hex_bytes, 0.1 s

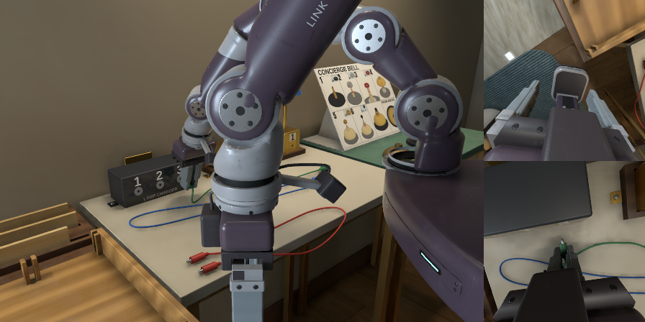R -136 388 915, -21 95 23, 76 1 65, 13. L 3 297 360, 0 100 0, 1 0 100, 94. Base. Camera 434, 0 34 94, 100 1 0

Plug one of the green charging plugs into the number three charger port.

83481D80B800800800FFF800800800800800800000800800800
